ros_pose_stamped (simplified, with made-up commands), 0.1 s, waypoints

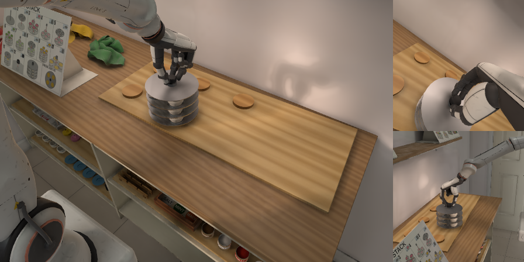R 643 137 1016, 0 0 -100, 100 -7 0, 22, tips 21 44 176, 34 88 178, 8 88 177, -15 60 80, -31 59 72. Base. Camera 55 -348 1514, 60 39 -70, 55 -83 1
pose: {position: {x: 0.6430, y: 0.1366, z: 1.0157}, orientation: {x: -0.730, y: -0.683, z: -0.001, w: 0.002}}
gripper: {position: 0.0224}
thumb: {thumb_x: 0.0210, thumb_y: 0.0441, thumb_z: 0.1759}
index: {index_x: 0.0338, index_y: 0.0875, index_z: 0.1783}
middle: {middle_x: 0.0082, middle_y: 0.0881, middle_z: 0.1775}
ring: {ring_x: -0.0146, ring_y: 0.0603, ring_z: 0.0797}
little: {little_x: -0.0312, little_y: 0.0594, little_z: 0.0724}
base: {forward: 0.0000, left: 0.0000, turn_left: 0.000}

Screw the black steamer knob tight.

pose: {position: {x: 0.6433, y: 0.1361, z: 1.0155}, orientation: {x: -0.758, y: -0.652, z: 0.002, w: -0.003}}
gripper: {position: 0.0077}
thumb: {thumb_x: 0.0228, thumb_y: 0.0568, thumb_z: 0.1726}
index: {index_x: 0.0330, index_y: 0.0802, index_z: 0.1763}
middle: {middle_x: 0.0089, middle_y: 0.0824, middle_z: 0.1751}
ring: {ring_x: -0.0149, ring_y: 0.0607, ring_z: 0.0793}
little: {little_x: -0.0306, little_y: 0.0594, little_z: 0.0724}
base: {forward: -0.0001, left: -0.0003, turn_left: 0.000}
